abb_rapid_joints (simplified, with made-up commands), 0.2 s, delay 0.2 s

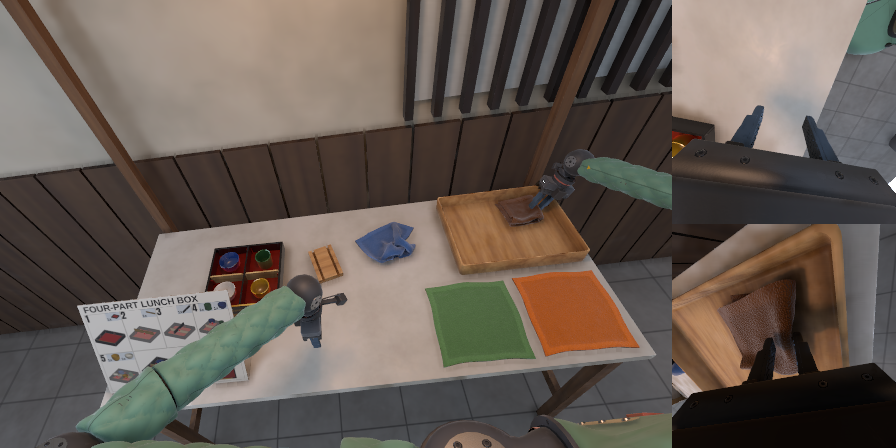R joints 70 38 -88 56 -73 67 -167, 962 -345 845, 0 39 -92, -5 -92 -39, 26. L joints 66 87 -91 129 73 -72 -46, 500 479 942, 0 0 -100, -100 0 0, 55. Torso joints 797. Base. Camera 46 353 1878, 67 4 -74, -6 -99 -10
T_ROB_R: MoveAbsJ [70.2,38.2,-88.0,56.3,-73.5,66.5,-166.5], v10, fine, tool0;
T_ROB_R: g_MoveTo 25.9;
T_ROB_L: MoveAbsJ [66.4,87.1,-90.9,128.7,73.0,-71.7,-45.5], v10, fine, tool0;
T_ROB_L: g_MoveTo 55.2;
Set_torso [796.8];
Set_base [0.0,0.0,0.0];

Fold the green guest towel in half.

T_ROB_R: MoveAbsJ [70.6,39.1,-87.9,56.8,-73.7,67.1,-167.1], v20, fine, tool0;
Set_base [0.0,0.1,0.0];
